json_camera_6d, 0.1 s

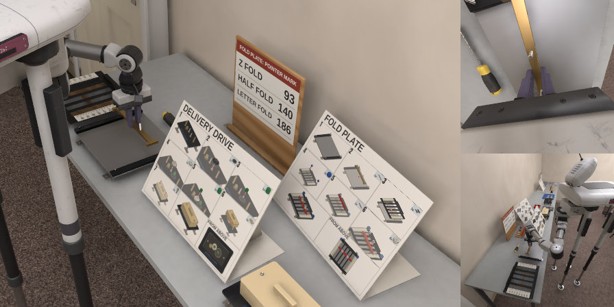R -303 -98 1846, -4 80 60, -82 32 -48, 16. Base. Camera 1909, 3 -80 -60
{"arm": {"position": [-0.303, -0.098, 1.846], "rotation": [0.577, 0.510, -0.638, -0.816, 0.324, -0.479], "gripper": 0.016}, "base": [0.000, 0.000, 0.000]}

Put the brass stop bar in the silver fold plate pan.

{"arm": {"position": [-0.303, -0.084, 1.856], "rotation": [0.577, 0.508, -0.639, -0.816, 0.326, -0.478], "gripper": 0.000}, "base": [0.000, 0.000, 0.000]}
